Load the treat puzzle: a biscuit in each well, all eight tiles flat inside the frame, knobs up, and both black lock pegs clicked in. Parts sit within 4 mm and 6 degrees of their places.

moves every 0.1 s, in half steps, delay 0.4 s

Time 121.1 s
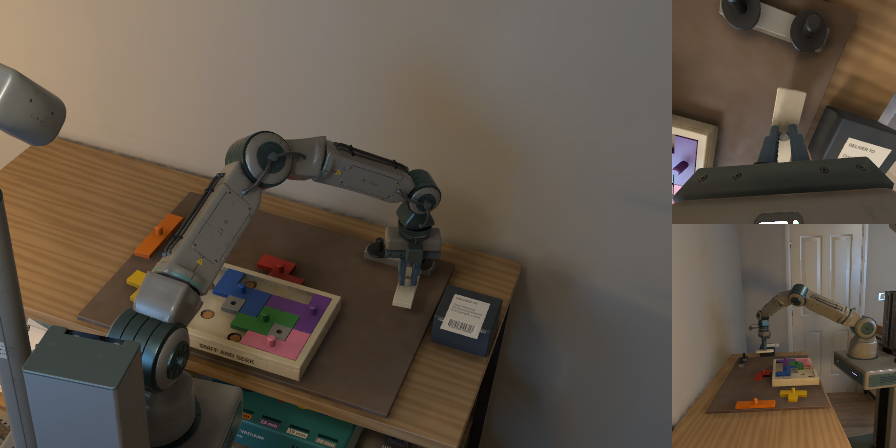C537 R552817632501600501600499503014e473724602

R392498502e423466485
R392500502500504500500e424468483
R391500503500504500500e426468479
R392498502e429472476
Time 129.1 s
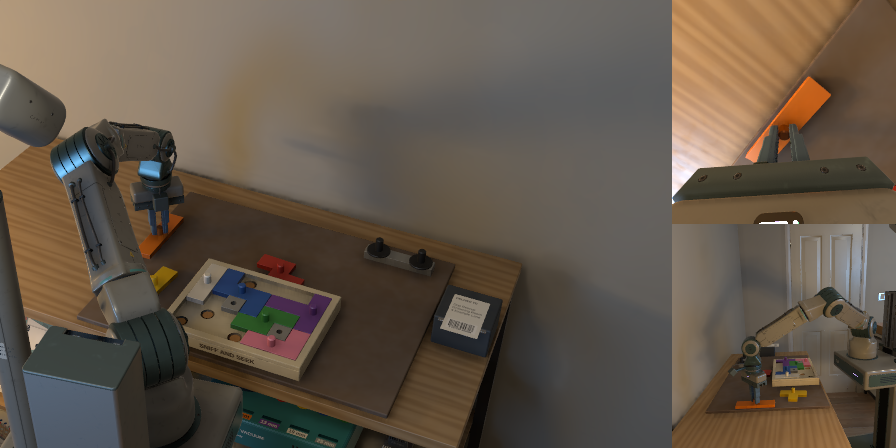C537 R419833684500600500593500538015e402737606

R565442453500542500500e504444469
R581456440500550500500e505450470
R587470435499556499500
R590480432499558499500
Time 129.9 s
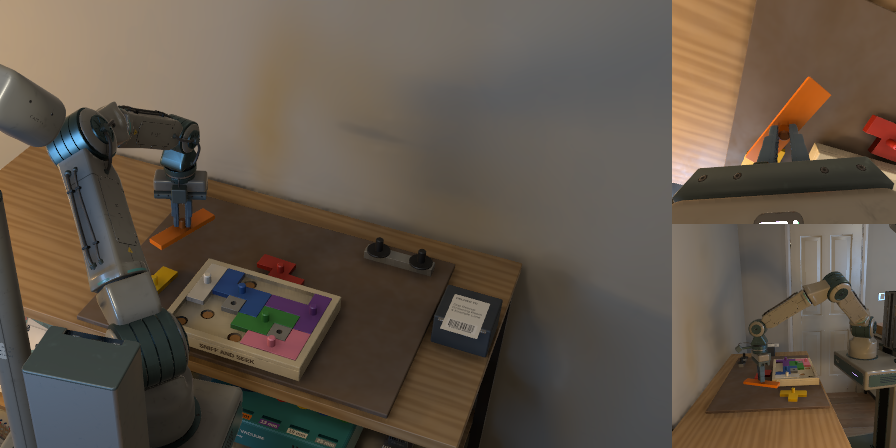C537 R439817669500600501600500493015e405719597

R590500432500558500500
R590502432499560499500
R589506434497558500500
R584510438499552501500e532506517
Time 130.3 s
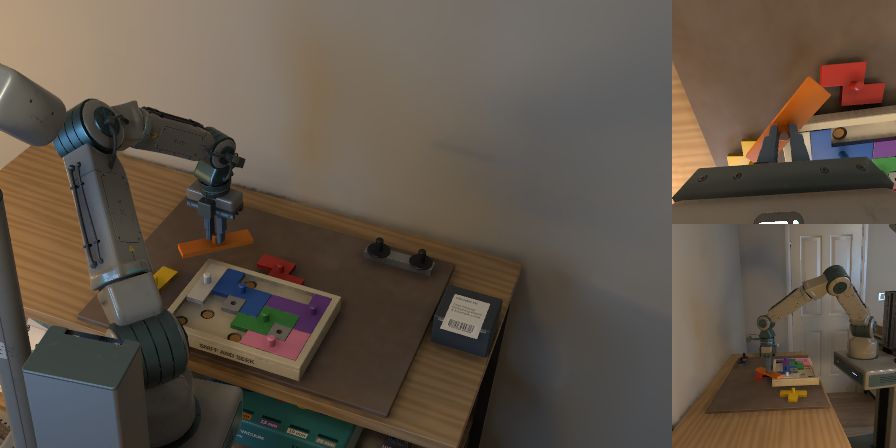C537 R459817654500600501587500450015e410715595

R570512449500544500500
R554514461500534500500
R532514476500522500500
R516514488499510499500
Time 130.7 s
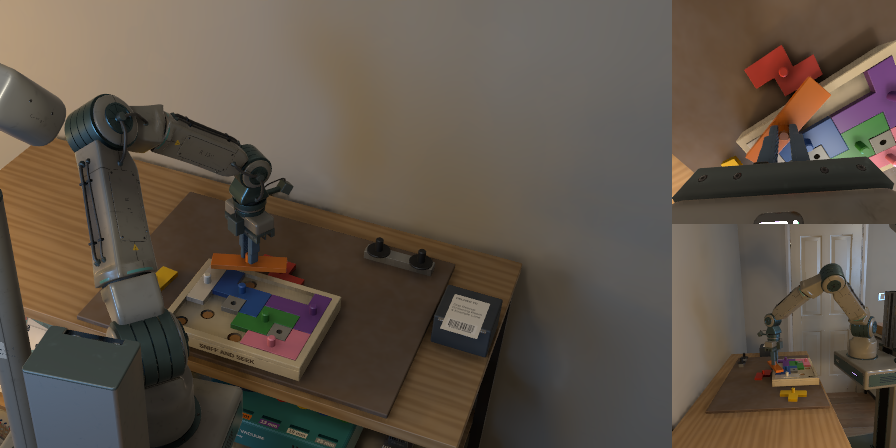C537 R478818639500600500558500419015e417714597

R504508496
hold
hold
hold
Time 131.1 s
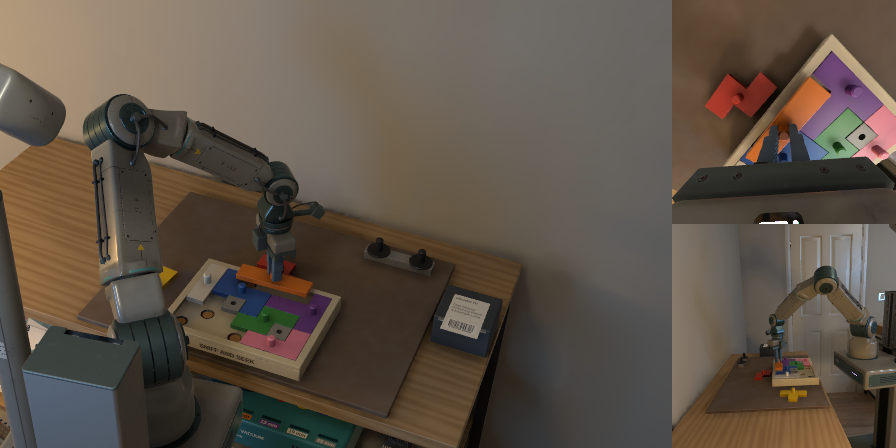C537 R488821632500600501538501408015e421716600

R500500500
hold
hold
hold
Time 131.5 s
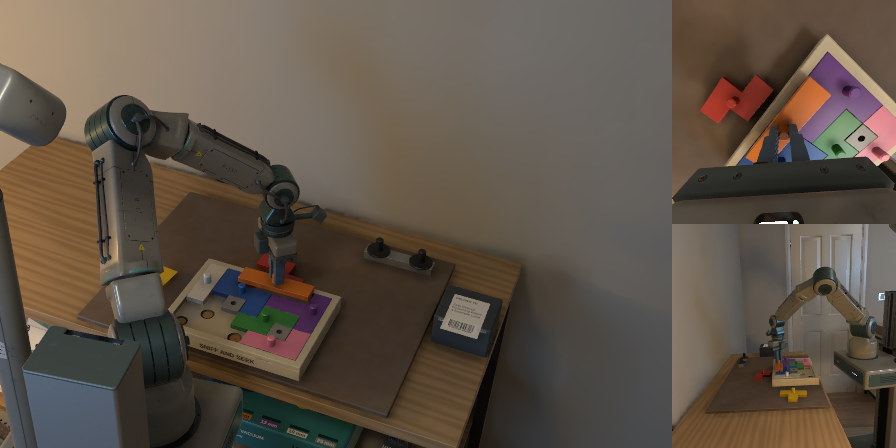C537 R488821632500600500538500408015e421716600

R500500500500502500500
R501502499
R501506499
R500510500
R500512500
R500514500
R500514500
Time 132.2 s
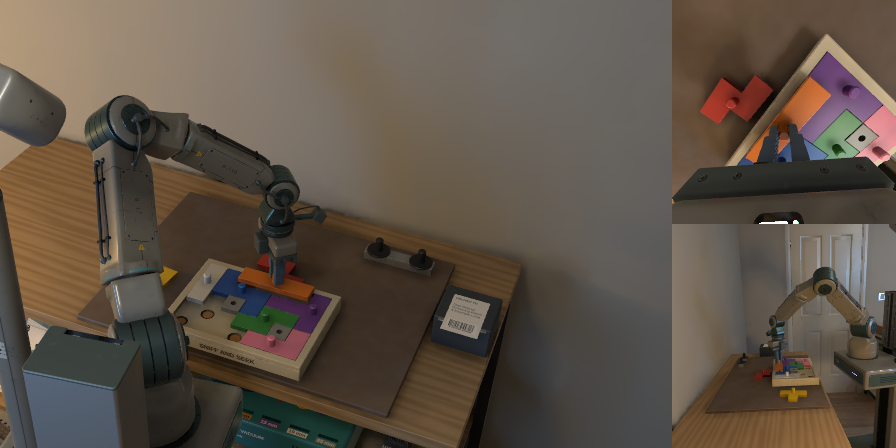C537 R489822632500600500538500407015e421716601

R500512500
hold
R500502500
hold
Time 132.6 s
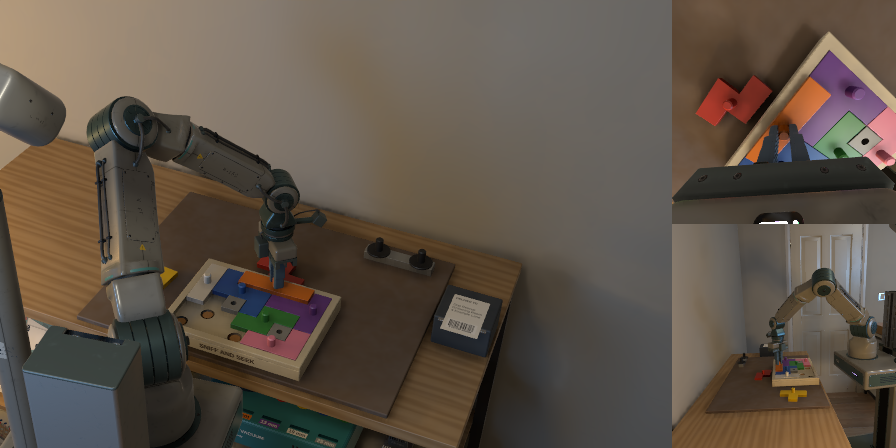C537 R489825632500600500538500407015e422718602

hold
R500502500500500500518
R499502501
hold
R500500500
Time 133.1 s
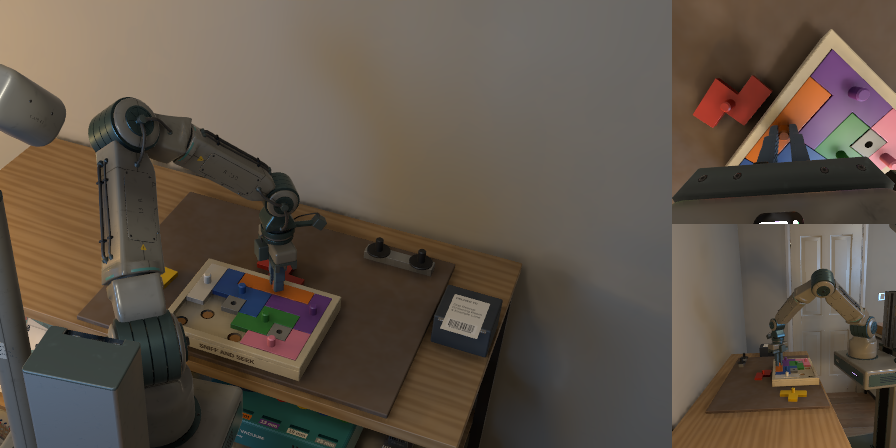C537 R489826632500600500538500407015e422718602

R500494497
R501484499
R501468507
R501452521e490490490
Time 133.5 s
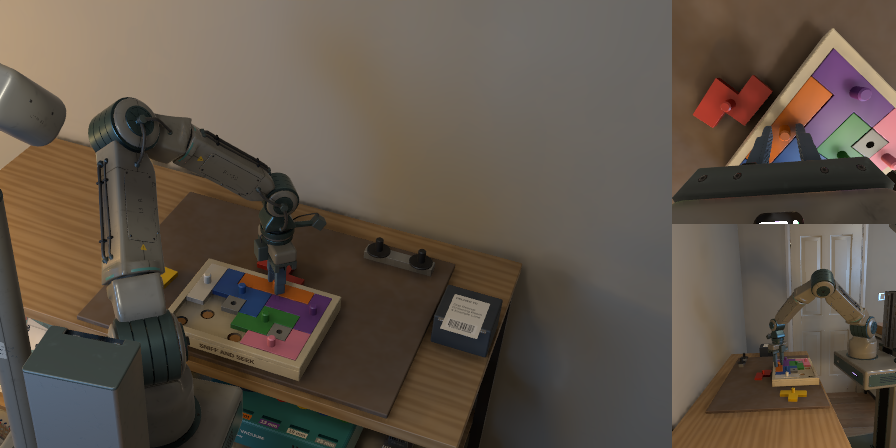C537 R488826632500600500538500407033e422718602

R503452544e493502498
R503466571e501518513
R506490582e509534527
R504518581e514544536
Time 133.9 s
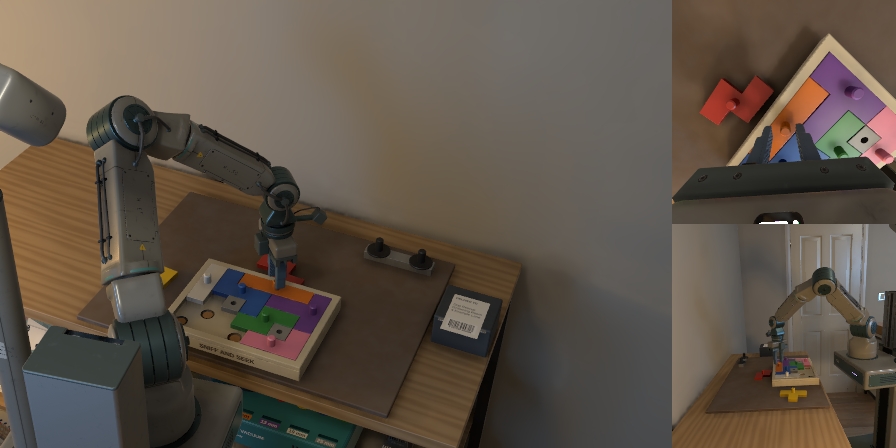C537 R489820634500600500538500407033e421716600

R504538562e516546534
R501546540e512538527
R501540518e508526517
R501528507e504516510
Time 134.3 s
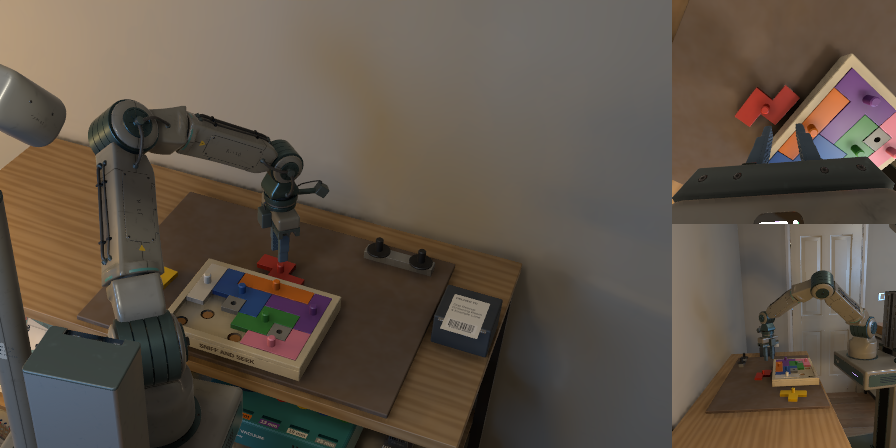C537 R489817649501600500538500407033e422722605

R501516501e501508504
Re500502500
hold
hold
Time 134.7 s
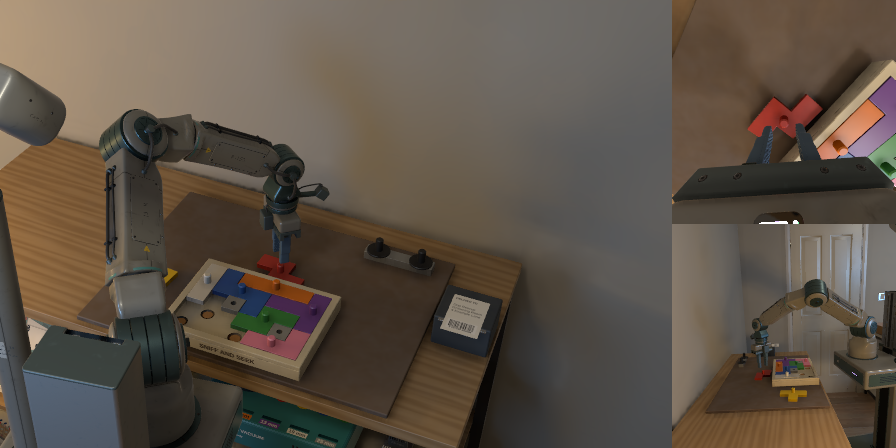C537 R490825655500600500538500407033e424729610

hold
hold
R500512500
R499522499
R499528499
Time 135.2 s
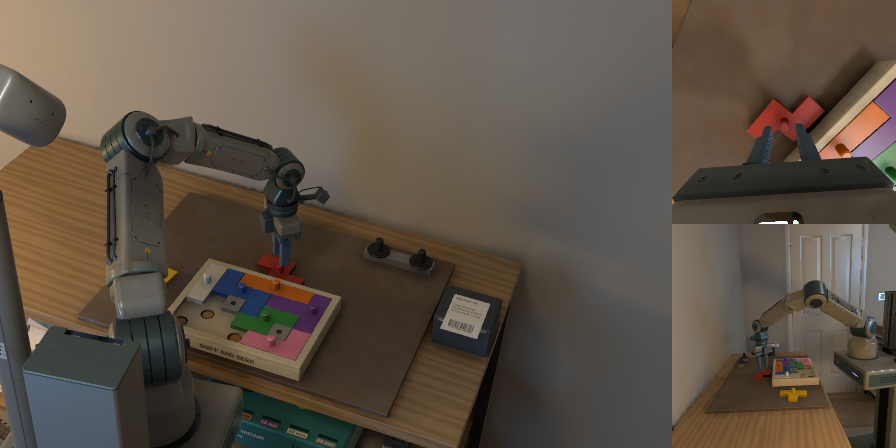C537 R490826655501600500538500407033e424729610

R501526499
R500522500
R500516500
hold
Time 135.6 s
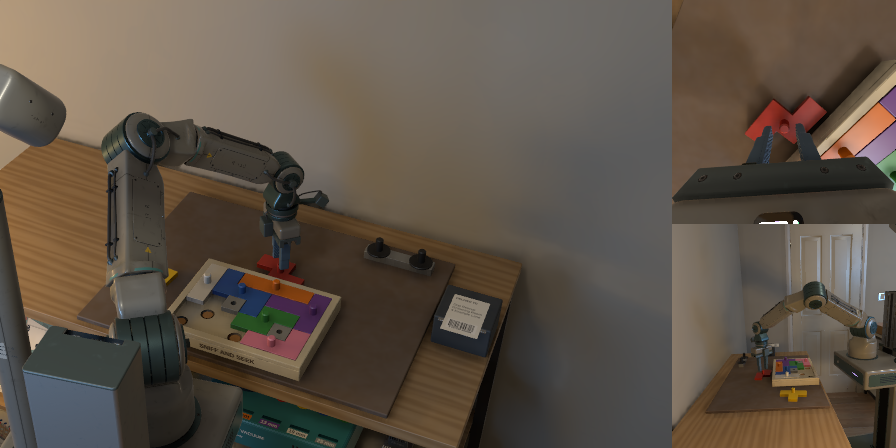C537 R490829655501600500538500407033e425731611

hold
hold
R500500500
R500500500500498500475
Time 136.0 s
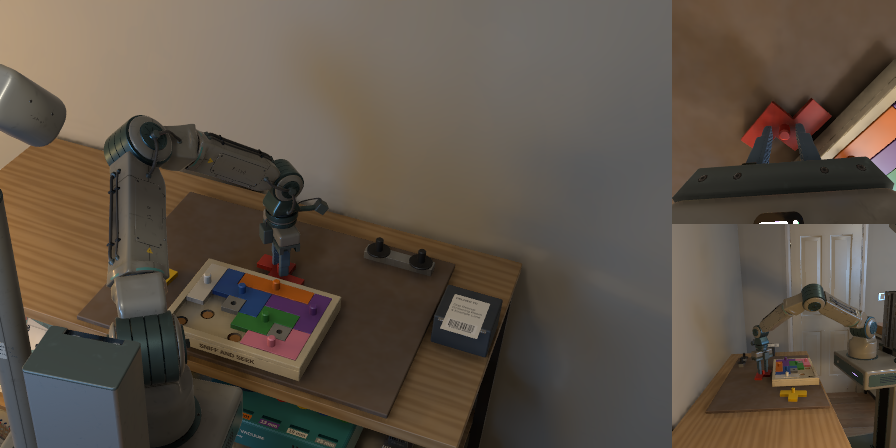C537 R490833655501600500538500407033e425732612

hold
hold
hold
R500498500
R500486500
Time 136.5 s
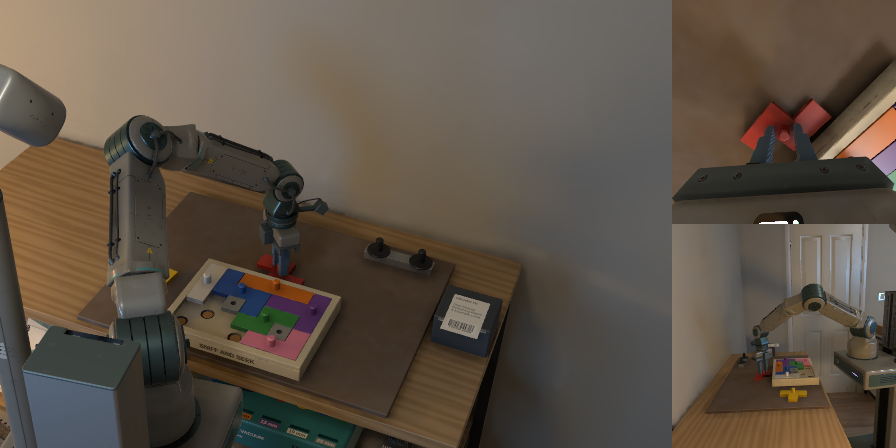C537 R490833655501600500538500408015e425732612

R500468500e492486491
R496442496500496500500e488470481
R492420491500490500500e485454473
R482418481500478500500e481444463
R471432469500466500500e477440455
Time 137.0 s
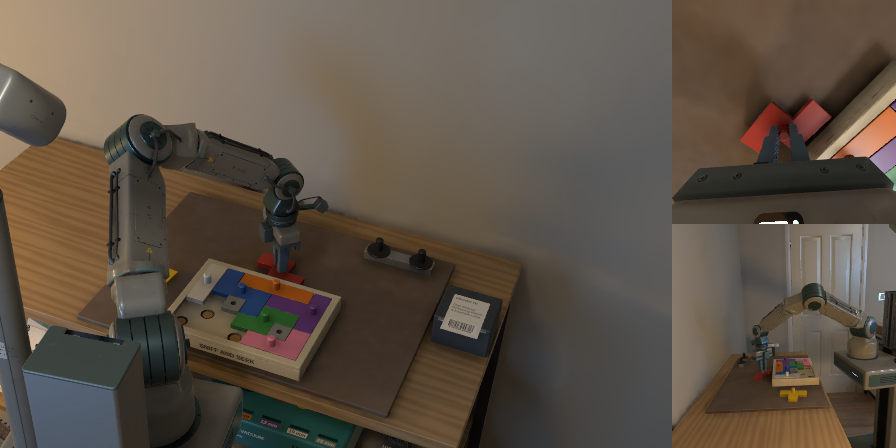C537 R490830655501600500539500408014e425731611

R453462453500446500500e472438447
R438486437500428500500e472436438
R429498427499418499500
R425500422497414500500
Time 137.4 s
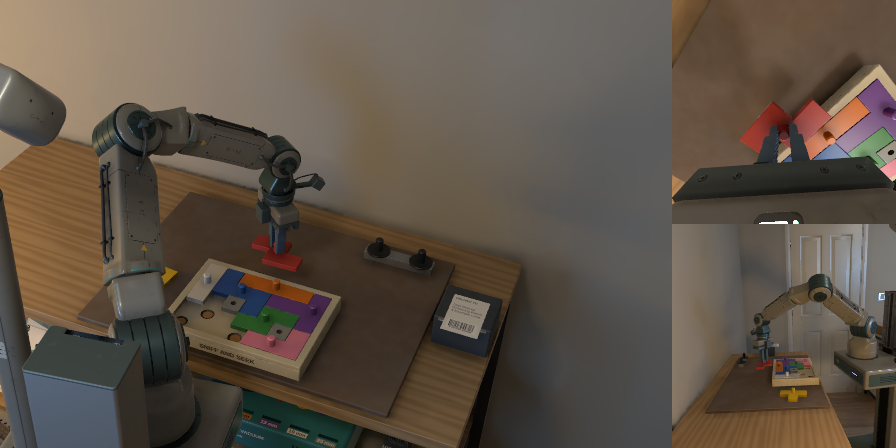C537 R486814651501600501552500415014e421719603

R423500421497410500500
R423502421500410500500e498438419
R426510424500414500500
R432518430499420499500
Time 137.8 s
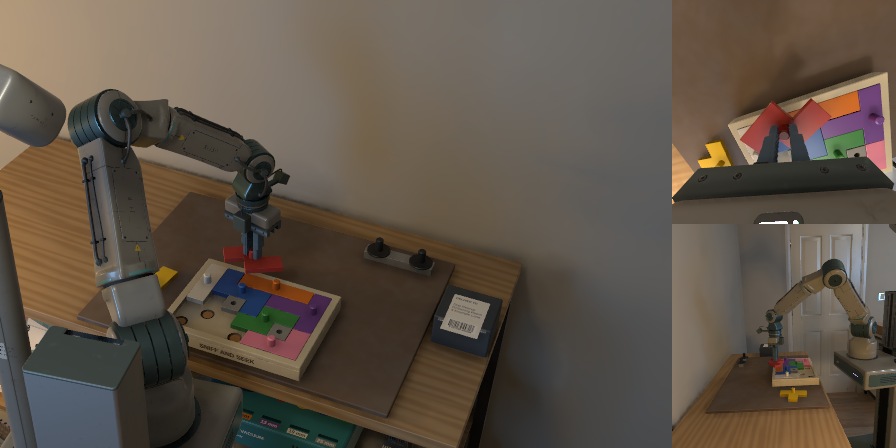C537 R471813636501600501591500458014e416705588

R445526444497436500500
R460532458499454501500
R478530477499474501500
R492522491500490500500
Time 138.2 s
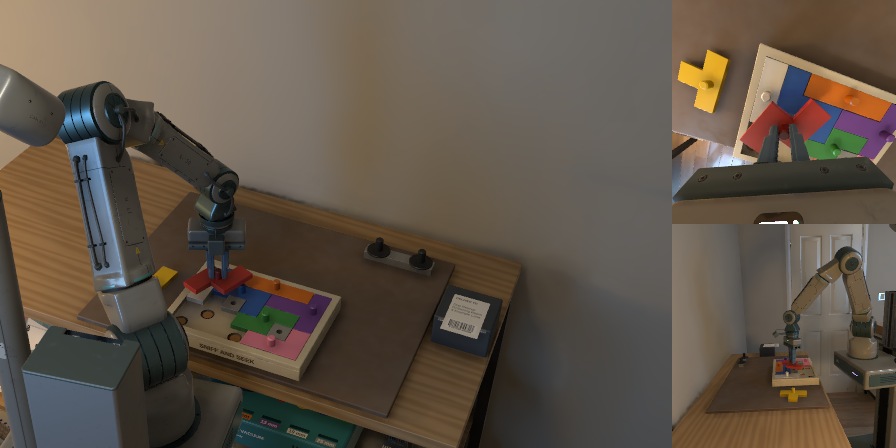C537 R456815620501600501598499521014e417693572

R499512499
R500504500500500500500
hold
R500498500
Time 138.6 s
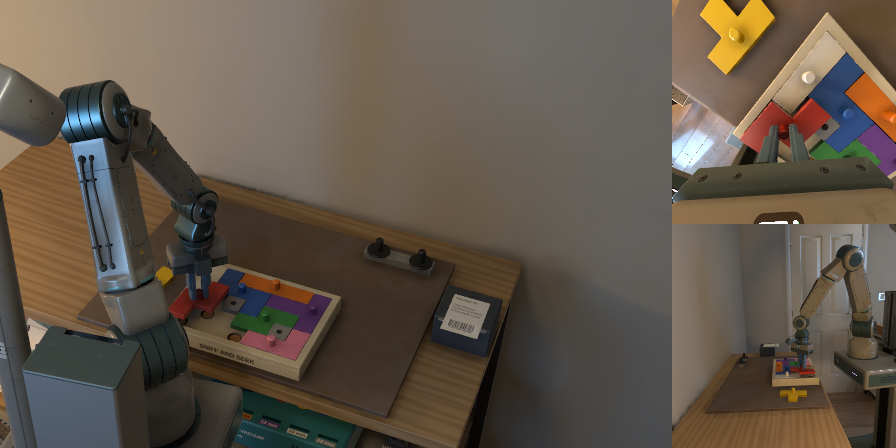C537 R450821614500600501591499542014e418692571

hold
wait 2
R500502500500498500500
hold
R500506500
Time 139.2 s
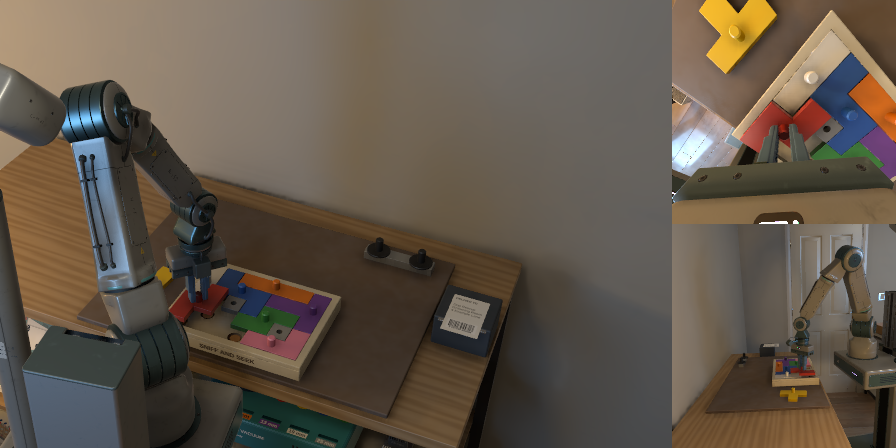C537 R450821614500600501591499543014e418692572

R500508500
R500512500
R499514499
R501514499
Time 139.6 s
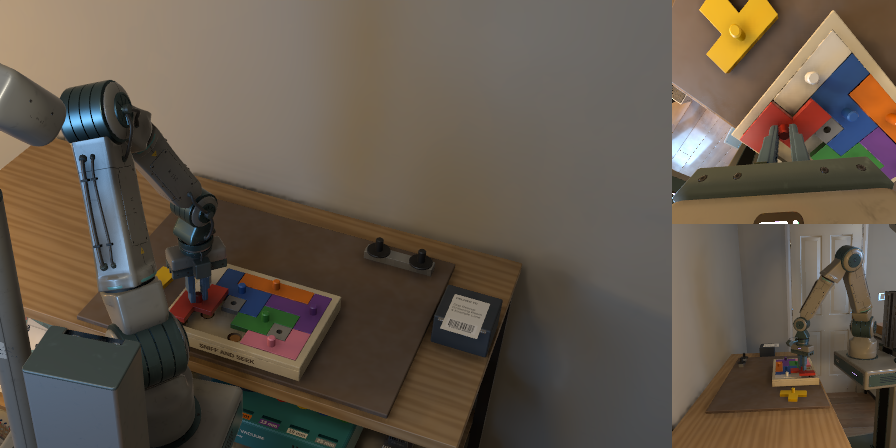C537 R450822614500600501590499543014e418693572

R501512499
R500508500
hold
hold
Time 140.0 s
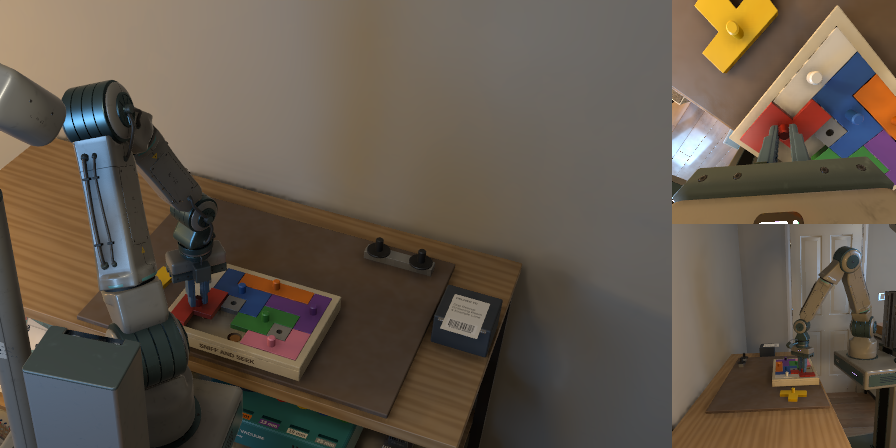C537 R450825614501600501590499543014e419694575

R500500500500500500518
hold
hold
hold
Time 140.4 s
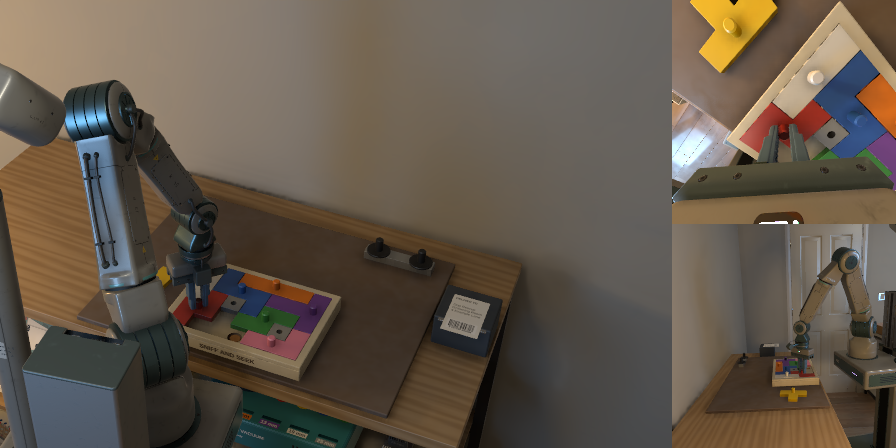C537 R450826614500600501590499543014e419694575

R500494500e492500494
R500484500e492494486
R491468508e490488474
R479454522500498500500e484484466
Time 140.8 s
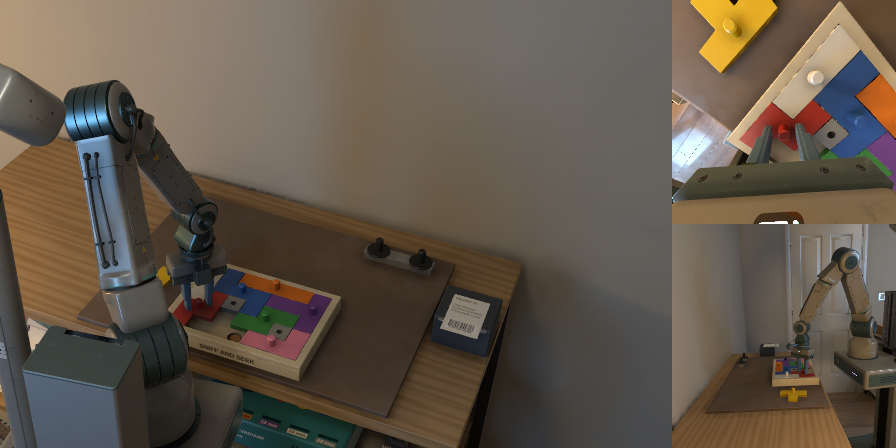C537 R450826614500600501590499543032e419694575

R461454537500494500500e476492471
R444466552500492500500e466504488
R434482561500492500500e462516506
R430498566500492500500e460524518
